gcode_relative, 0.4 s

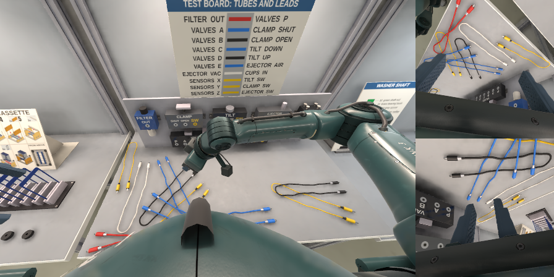R 387 46 195, 23 44 -87, -89 46 -1, 28. L 267 436 284, 19 -33 -92, 88 47 2, 110. Base. Head -3 45. Camera 111 -4 590, 71 -4 -71, -5 -100 0

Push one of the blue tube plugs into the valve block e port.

T1 G91 G1 X-4.3 Y96.3 Z-65.4 A2.3 B-1.7 C0.7 S27.6
